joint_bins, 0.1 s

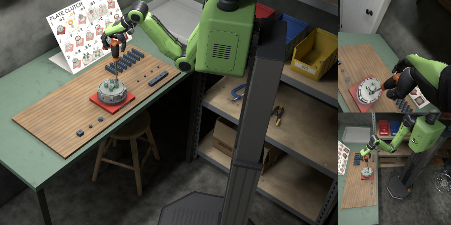R joints 16 8 125 -104 4, 500 -209 1162, 0 -8 -100, 100 -10 1, 52, tips 15 13 124, 24 81 126, 7 81 125, -10 40 66. Torso joints 928. Base. Camera -8 1325 2317, 12 -72 -69, -98 -20 4

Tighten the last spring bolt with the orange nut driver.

127 127 129 130 114 141 128 128 128 128 128 128 128 128 128 128 128 128 128 128 128 128
